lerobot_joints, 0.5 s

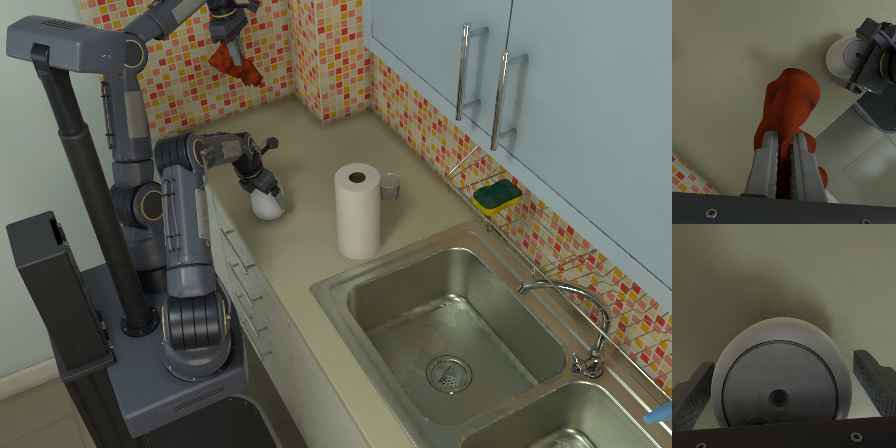R joints -73 75 -27 69 7 41 36, 407 288 58, 32 12 -94, 34 -94 -1, 109. L joints 28 14 9 56 -13 98 -73, 437 460 385, 12 -11 -99, -75 -66 -2, 9. Torso joints 576. Base. Camera -69 -1154 1339, 31 66 -68, 89 -46 -4
{"right_j1.pos": -72.9, "right_j2.pos": 75.5, "right_j3.pos": -27.4, "right_j4.pos": 68.8, "right_j5.pos": 6.6, "right_j6.pos": 41.0, "right_j7.pos": 36.5, "right_grip.pos": 99, "left_j1.pos": 28.0, "left_j2.pos": 14.1, "left_j3.pos": 9.0, "left_j4.pos": 56.2, "left_j5.pos": -13.0, "left_j6.pos": 98.3, "left_j7.pos": -72.5, "left_grip.pos": 8, "t1.pos": 575.7, "forward.pos": 0.0, "left.pos": 0.0, "turn_left.pos": 0.0}

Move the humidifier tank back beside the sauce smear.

{"right_j1.pos": -72.9, "right_j2.pos": 75.5, "right_j3.pos": -27.4, "right_j4.pos": 68.8, "right_j5.pos": 6.6, "right_j6.pos": 41.0, "right_j7.pos": 36.5, "right_grip.pos": 73, "left_j1.pos": 28.0, "left_j2.pos": 14.1, "left_j3.pos": 9.0, "left_j4.pos": 56.2, "left_j5.pos": -13.0, "left_j6.pos": 98.3, "left_j7.pos": -72.3, "left_grip.pos": 5, "t1.pos": 575.8, "forward.pos": 0.1, "left.pos": 0.1, "turn_left.pos": 0.0}
